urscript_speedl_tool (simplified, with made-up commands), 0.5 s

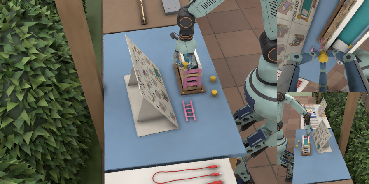R 124 983 1125, 0 100 0, 99 1 11, 22, tips 0 -18 146, 16 10 146, -17 10 147. Base. Camera 1164, -7 71 70, 100 10 0

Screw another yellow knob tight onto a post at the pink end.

speedl(in_tool([0.001, -0.001, -0.005, 0.00, 0.01, -1.71]), a=5)
rq_move(199)
set_thumb([0.000, -0.014, 0.001])
set_index([0.010, 0.005, 0.000])
set_middle([-0.012, 0.005, 0.001])
set_base([0.000, 0.000, 0.000])
